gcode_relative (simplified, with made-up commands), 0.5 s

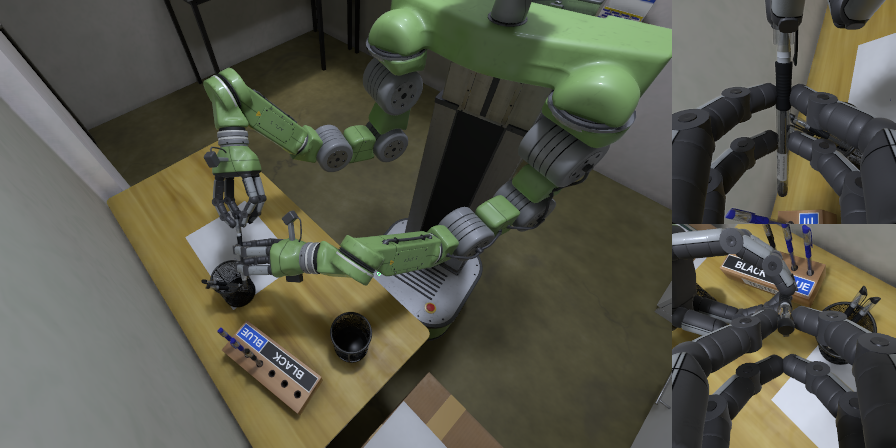R 556 -252 260, 53 48 -70, 52 -84 -18, 6, tips 18 -10 147, 18 12 148, -18 5 146, -18 -7 146. L 605 -209 221, 41 -87 -29, -74 -13 -66, 4, tips 18 10 146, 18 -11 146, -18 -10 146, -18 10 146. Base. Camera 732 172 805, -43 -39 -82, -63 78 -4

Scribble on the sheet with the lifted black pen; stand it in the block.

T1 G91 G1 X2.9 Y2.8 Z-4.5 A0.0 B0.0 C0.0 S0.0
T1 M100 (thumb) 1.0 -1.8 -0.2
T1 M100 (index) 0.0 2.6 0.5
T1 M100 (middle) 0.0 2.3 1.3
T1 M100 (ring) 0.0 -1.7 1.2
T2 G91 G1 X0.0 Y0.0 Z0.0 A0.0 B0.0 C0.0 S0.0
